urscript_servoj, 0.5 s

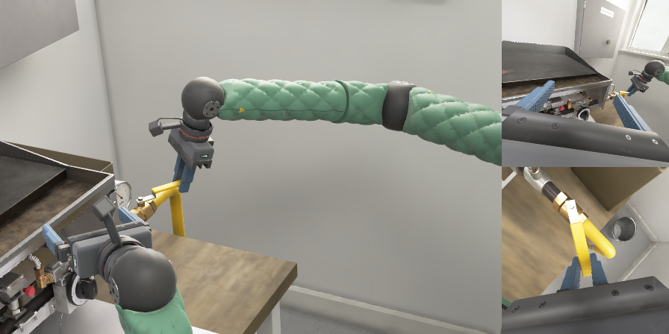R joints 83 34 -70 93 -108 92 -2, 895 -115 990, 30 7 -95, 81 -54 21, 19. L joints 34 45 3 123 -113 59 -3, 758 363 1188, 84 -54 -7, -54 -83 -9, 110. Torso joints 556. Camera 23 1213 1834, 42 -79 -46, -89 -44 -5
servoj([1.4461, 0.6005, -1.2281, 1.6313, -1.8783, 1.6074, -0.0430]) # right
rq_move(211) # right
servoj([0.5929, 0.7772, 0.0531, 2.1438, -1.9699, 1.0223, -0.0470]) # left
rq_move(0) # left
set_torso([0.556])

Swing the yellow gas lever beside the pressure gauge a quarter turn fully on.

servoj([1.4822, 0.5825, -1.2774, 1.5299, -1.8935, 1.5655, -0.4699]) # right
rq_move(255) # right
servoj([0.5916, 0.7773, 0.0539, 2.1413, -1.9679, 1.0210, -0.0495]) # left
